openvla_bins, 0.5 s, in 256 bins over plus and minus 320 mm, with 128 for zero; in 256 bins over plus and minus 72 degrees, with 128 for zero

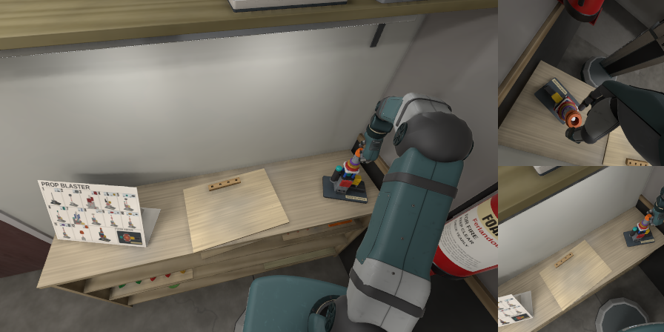R 450 -54 866, 4 3 100, -6 100 -3, 26, tips 15 18 125, 15 75 126, 6 43 74. Base. Head 11 51. Camera 927, 0 -63 -78

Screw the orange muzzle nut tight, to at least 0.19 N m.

131 127 128 128 75 62 69 128 128 128 128 128 128 128 128 128 128 128 128 128 128
